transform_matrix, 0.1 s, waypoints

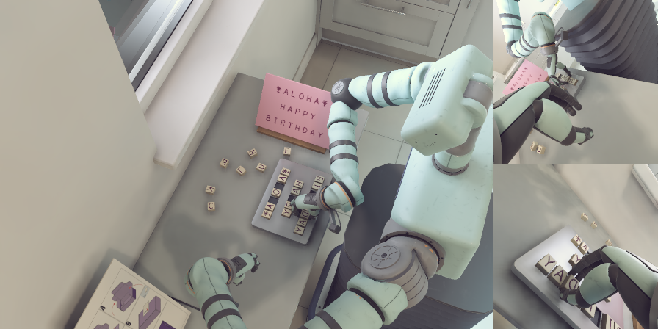R 297 21 27, 0 0 -100, 100 2 0, 21, tips 13 22 105, 18 55 105, 4 55 105. L 365 263 117, 0 0 -100, 34 94 0, 32, tips 13 -17 104, 18 -61 105, 3 -62 105. Base. Camera 134 608 1403, 24 -43 -87, -92 -39 -6
right matrix: -0.023 1.000 -0.002 0.297 1.000 0.023 0.000 0.021 0.001 -0.002 -1.000 0.027; gripper: 0.021; thumb: 0.013 0.022 0.105; index: 0.018 0.055 0.105; middle: 0.004 0.055 0.105
left matrix: -0.939 0.343 0.002 0.365 0.343 0.939 0.003 0.263 -0.001 0.003 -1.000 0.117; gripper: 0.032; thumb: 0.013 -0.017 0.104; index: 0.018 -0.061 0.105; middle: 0.003 -0.062 0.105
base: 0.000 0.000 0.000

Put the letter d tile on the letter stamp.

right matrix: -0.023 1.000 -0.003 0.297 1.000 0.023 0.001 0.021 0.001 -0.003 -1.000 0.027; gripper: 0.006; thumb: 0.013 0.026 0.104; index: 0.018 0.053 0.105; middle: 0.004 0.054 0.105
left matrix: -0.939 0.343 0.001 0.365 0.343 0.939 0.003 0.262 0.000 0.003 -1.000 0.117
